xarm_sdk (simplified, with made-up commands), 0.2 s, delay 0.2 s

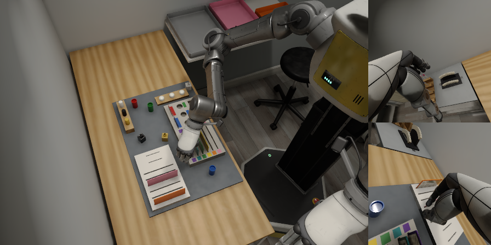R 582 -227 113, 7 2 -100, 89 44 7, 2, tips 16 37 134, 17 64 135, 7 47 80, -11 44 71. L 648 223 557, 0 0 -100, -100 0 0, 104, tips 9 10 133, 25 -112 135, 7 -113 135, -11 -113 131. Base. Camera 920 198 1156, -34 -46 -82, -81 59 0
right.set_servo_cartesian([582.2, -227.4, 112.7, 175.8, 1.0, 116.4])
right.set_gripper_position(17)
right.move_thumb(16.4, 37.3, 133.9)
right.move_index(17.2, 64.0, 135.2)
right.move_middle(7.2, 47.0, 79.6)
right.move_ring(-10.6, 43.8, 71.0)
left.set_servo_cartesian([648.2, 222.7, 556.6, 179.9, 0.1, -90.0])
left.set_gripper_position(850)
left.move_thumb(8.8, 9.9, 133.1)
left.move_index(24.9, -112.5, 134.8)
left.move_middle(6.5, -112.5, 135.3)
left.move_ring(-11.3, -113.2, 131.3)
base.move(0.0, 0.0, 0.0)

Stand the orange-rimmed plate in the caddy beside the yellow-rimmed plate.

right.set_servo_cartesian([682.2, -180.2, 113.9, 175.1, -0.1, 148.9])
right.set_gripper_position(16)
right.move_thumb(16.4, 37.8, 134.0)
right.move_middle(7.1, 47.2, 79.6)
right.move_ring(-10.7, 43.8, 71.1)
left.set_servo_cartesian([647.8, 223.1, 556.7, 179.9, 0.0, -90.0])
